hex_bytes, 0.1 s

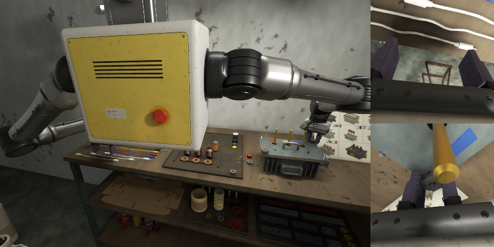R 611 449 811, 0 100 0, -62 0 79, 27. L -463 513 886, 0 100 0, 98 0 -22, 94. Base. Camera 573, -1 38 92, 100 4 0

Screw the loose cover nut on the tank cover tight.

800800800802801AB9FFF800800800800800800000800800800
